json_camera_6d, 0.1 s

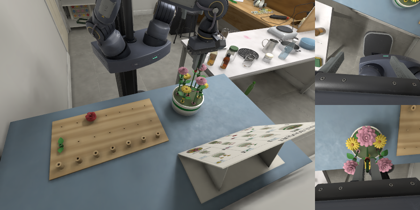R 165 -163 639, -6 63 77, -93 24 -27, 13. L 176 -456 764, -6 64 77, -81 42 -41, 110. Camera 632, 6 -64 -76
{"right": {"position": [0.165, -0.163, 0.639], "rotation": [0.352, 0.738, -0.576, -0.934, 0.235, -0.269], "gripper": 0.013}, "left": {"position": [0.176, -0.456, 0.764], "rotation": [0.587, 0.643, -0.493, -0.808, 0.420, -0.413], "gripper": 0.110}}

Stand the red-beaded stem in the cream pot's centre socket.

{"right": {"position": [0.165, -0.163, 0.639], "rotation": [0.352, 0.737, -0.577, -0.934, 0.235, -0.270], "gripper": 0.026}, "left": {"position": [0.176, -0.456, 0.764], "rotation": [0.587, 0.642, -0.494, -0.808, 0.421, -0.413], "gripper": 0.110}}
